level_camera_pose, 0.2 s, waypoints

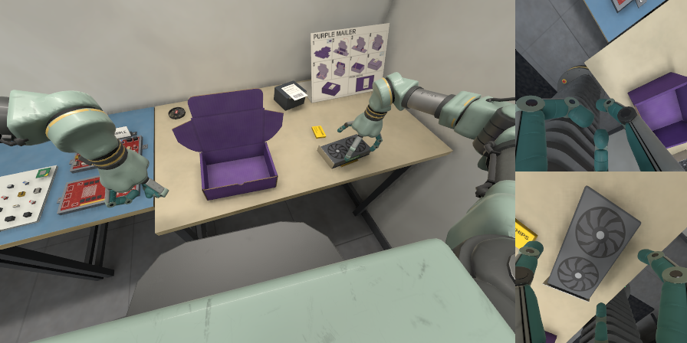R 372 558 500, 0 100 0, 38 0 -92, 135, tips 0 -93 141, 58 33 147, -58 34 146. L -279 440 232, 0 100 0, -22 0 98, 10, tips 0 0 147, 16 -10 109, -17 -9 108. Base. Head -13 55. Camera 628, 0 82 57, 100 0 0
R593639375500600500538500408135t500500500i500500500m500500500 L430610308500600500478500598010t500500500i500500500m500500500 B500500500 E500500

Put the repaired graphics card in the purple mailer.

R593644375500600500538500408136 Li500500501m500499500 E501500
